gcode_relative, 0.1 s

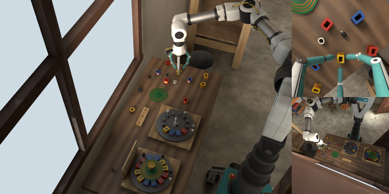R 593 -312 39, -6 -7 -100, 35 -94 4, 38, tips 0 -25 199, 22 12 200, -22 12 199. Base. Camera 147 951 1386, 30 -56 -77, -89 -46 0

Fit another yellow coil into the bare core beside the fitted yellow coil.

G91 G1 X0.3 Y-0.1 Z-3.1 A0.0 B0.0 C0.0 S38.9
